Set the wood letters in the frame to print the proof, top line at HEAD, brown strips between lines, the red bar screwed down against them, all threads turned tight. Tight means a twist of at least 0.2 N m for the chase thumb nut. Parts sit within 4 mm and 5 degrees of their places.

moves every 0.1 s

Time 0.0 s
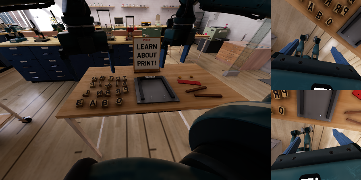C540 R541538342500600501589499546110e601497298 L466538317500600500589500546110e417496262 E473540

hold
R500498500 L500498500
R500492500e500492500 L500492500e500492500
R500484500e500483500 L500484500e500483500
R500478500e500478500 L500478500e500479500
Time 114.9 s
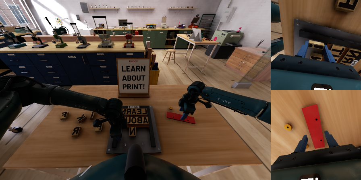C540 R576621334500600501474501403059e621555275 L479622303500600500498500600048e409543300 E500540

L500509500
L500506500
hold
L500501500500500500510
L500500500500500500507
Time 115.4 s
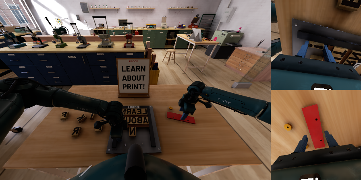C540 R576621334500600501474501403059e621555275 L480625303500600500498500600051e409545300 E500540

hold
hold
L500498500
L500495500
L500495503
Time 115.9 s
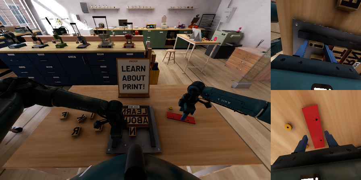C540 R576621334500600501474501403059e621555275 L480624303500600500498500600055e409545300 E500540

L500497508
L500499510
L500500511
L500501507
L500500504
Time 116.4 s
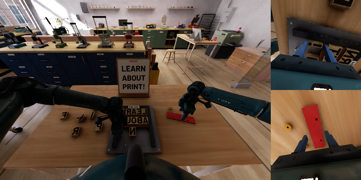C540 R576621334500600501474501403059e621555275 L479623307500600500498500600055e409544300 E500540

L500497502
L500492501
L495489505
L489489514500499500500
L480491526500498500500
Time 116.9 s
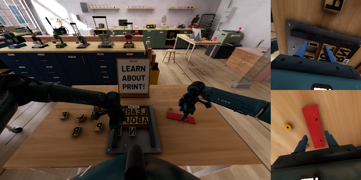C540 R576621334500600501474501403059e621555275 L476619312500600501497499600055e407542299 E500540

L471494537500497500500
L466497545500496500500e485494491
L464499548500496500500e489496493
L463500549500496500500e491499494
L462501550500496500500e496502497
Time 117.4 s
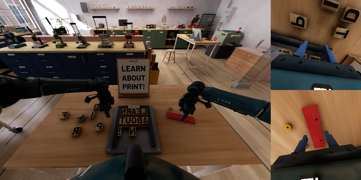C540 R576621334500600501474501403059e621555275 L456618337500600500490500599055e400539295 E500540

L465503546500497500500e502503501
L469506540500497500500
L478509530
L487511517501499500500
L495509507
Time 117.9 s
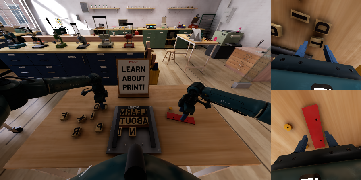C540 R576622334500600501474501403059e621555275 L443622353500600499486501599055e402544296 E500540

L499504502
hold
hold
L500505500500500501500
L500510500
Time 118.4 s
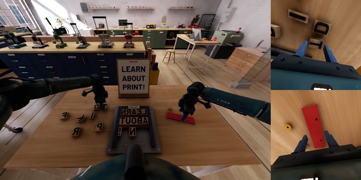C540 R576622334500600501474501403059e621555275 L443625354500600500486500599055e403544296 E500540

L500512500
L500511500
L500508500
L500505500500500500488
hold
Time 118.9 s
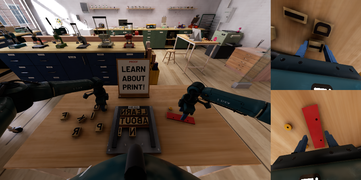C540 R576622334500600501474501403059e621555275 L443629354499600500486500599050e404547297 E500540

hold
L500500500
L500499500
L500493500500500500494
L500485500
L502476497
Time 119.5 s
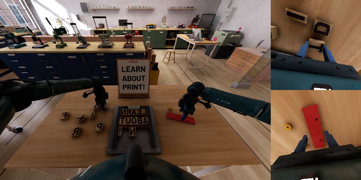C540 R576622334500600501474501403059e621555275 L443626354499600500486500599048e403546296 E500540

L505470493
L515472482500501500500
L526479469500502500500
L534487459500503500500
Re501500500 L539494454499504500500e502492502
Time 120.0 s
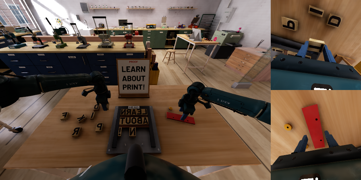C540 R576622334500600501474501403059e621555275 L454613341499600501489499599048e399539294 E500540

L540498452499504500500
L541500451499503500500
L541501451499503499500
L540502452500504499500
L536505458500504500500
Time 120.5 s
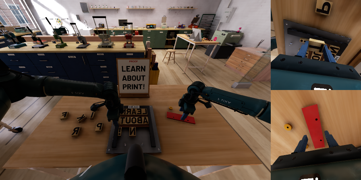C540 R576621334500600501474501403059e621554275 L477612314500600501496499600048e407537299 E500540

L530508465
L520510476499501499500
L510511488500501499500
L503507496
hold
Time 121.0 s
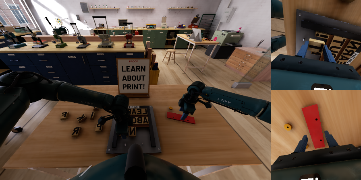C540 R576621334500600501474501403059e621554275 L486617303500600501499499600048e415541303 E500540

L500500500
hold
L500501500e503496501
L500507500e503500501
L500512500500501500500
L500514500
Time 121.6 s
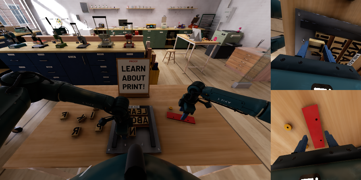C540 R576621334500600501474501403059e621554275 L486620303500600500499500600048e415542303 E500540

L500513500
L500510501
L500508501
L500505500
L500502500500500500510
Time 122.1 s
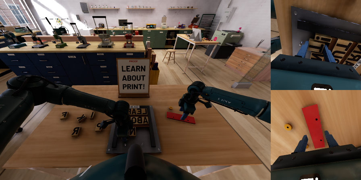C540 R576621334500600501474501403059e621554275 L486625303500600500499500600048e416545303 E500540

L500500500500500500507
hold
hold
L500499500
L500496500
L500493500
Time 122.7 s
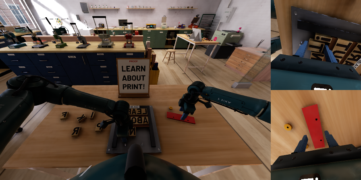C540 R576621334500600501474501403059e621554275 L486624303500600500499500600055e416544303 E500540

L500495505
L500498509
L500500509
L500500508
L500500505
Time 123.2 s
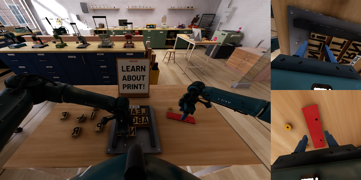C540 R576621334500600501474501403059e621554275 L486623307500600500499500600055e416544303 E500540

L500500503
L499495502
L497490502
L486489506
L473490513500499500500
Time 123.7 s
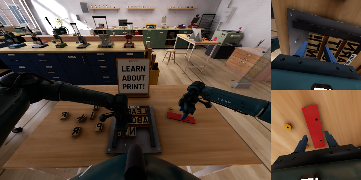C540 R575621334500600501474501403059e621554275 L484620309500600500499500600055e413541302 E500540

L458493520500498500500
L448496525
L443498527500498500500e462492475
L442499528500498500500
L442501528500498500500
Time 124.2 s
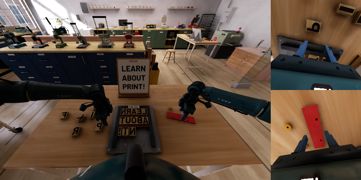C540 R576621334500600501474501403059e621554275 L455617322501600500496500600055e393538289 E500540

L442502528500498501500
L447505526500498501500
L456507522
L471509514500499500500
L485510507
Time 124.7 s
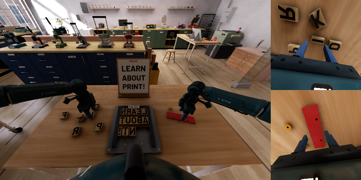C540 R576621334500600501474501403059e621554275 L430620334500600500493500600055e385539281 E500540

L495507503
L499502501
hold
hold
L500505500
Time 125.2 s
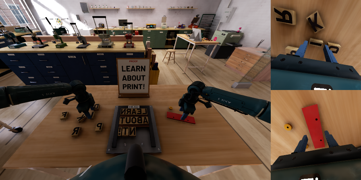C540 R576621334500600501474501403059e621554275 L428622335500600500493500600055e385540281 E500540

L500511500
L500512500e503502503
L501511500e502501502
L501508500e501502501
L500505500500500500488e500502500
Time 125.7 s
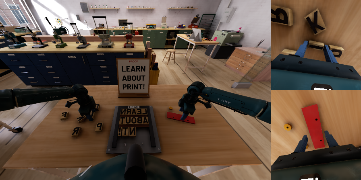C540 R576621334500600501474501403059e621554275 L428628335500600500493500600055e386542282 E500540

hold
L500500500
hold
L500499500
L500493500500500500494
L501485500
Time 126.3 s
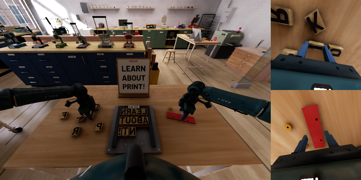C540 R576621334500600501474501403059e621554275 L428626335500600500493500600048e386541282 E500540

L503476499
L508471496
L523473490
L539479483499501500500
L550487478e516492517
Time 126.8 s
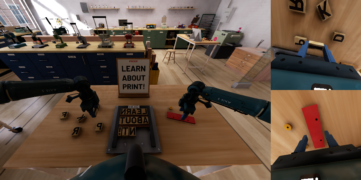C540 R576621334500600501474501403059e621554275 L438613331500600500493500600048e386536282 E500540

L556494476500501500500e522494522
L558498475500502500500
L559500475
L559500475500501500500
L559500475500502500500
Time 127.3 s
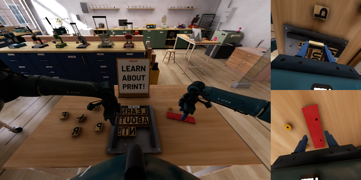C540 R576621334500600501474501403059e621554275 L474612316499600500496500600048e403536296 E500540

L558501475e546503524
L557502475500501499500e550503521
L552505478500501499500e548504517
L544508482e544507511
L529510488e529509506
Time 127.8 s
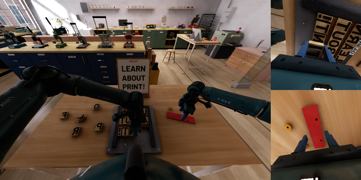C540 R575621334500600501474501403059e621554275 L502615305500600500498500600048e429538307 E500540

L514510494500501499500
L505507498
L501502500500500500500
hold
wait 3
L499499500
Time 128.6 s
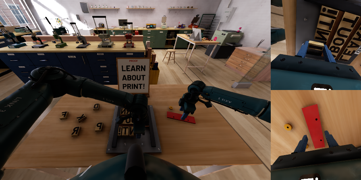C540 R576620334500600501474501403059e621554275 L504616304500600500499500600048e433540308 E500540

hold
hold
hold
L500507501
L501514500
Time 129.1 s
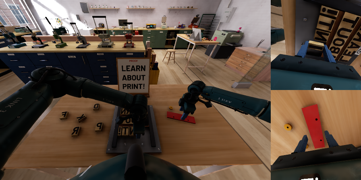C540 R576620334500600501474501403059e621554275 L504618304500600500499500600048e433540308 E500540

L501515500
L500513500
L500510500
L500508499
L500505500
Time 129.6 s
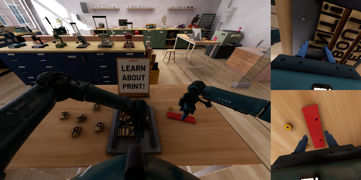C540 R576620334500600501474501403059e621554275 L504624304500600500499500600048e434544308 E500540

L500502500500500500510
L500500500500500500507
L500500500
hold
hold
L500497500
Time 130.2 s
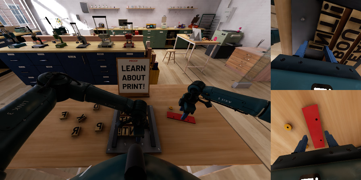C540 R576620334500600501474501403059e621554275 L504624304500600500499500600055e434544308 E500540

L500494501
L500495505
L500498508
L500500509
L500500508
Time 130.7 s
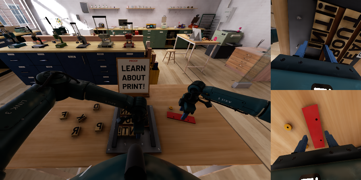C540 R576620334500600501474501403059e621554275 L504623307500600500498500600055e434543308 E500540

L500500505
L500499503
L500495501
L497490500
L486489500
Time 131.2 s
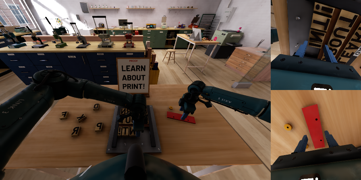C540 R576620334500600501474501403059e621554275 L503620308500600500499500600055e433542308 E500540

L473490501500499500500
L457492500500498500500
L445495500500498500500
L439498501500498500500
L437500501499498500500e445493471
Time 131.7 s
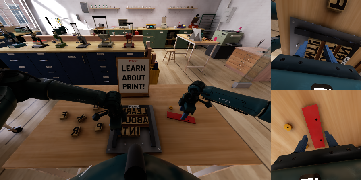C540 R576620334500600501474501403059e621554275 L475617308501600501495499600055e408538300 E500540

L437500500499498501500e448491466
L437500500500498501500e451494461
L437501500500498500500e453497455
L437500501500497500500
L437500501500497501500
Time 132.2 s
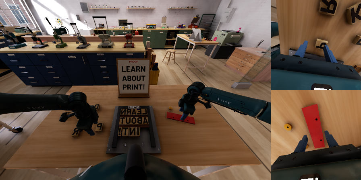C540 R576622334500600501474501403059e621555275 L440618308501600500491500600055e381537276 E500540

L438502501500498501500
L443505501500498501500
L452508500
L469510500500499500500
L485510500500499500500
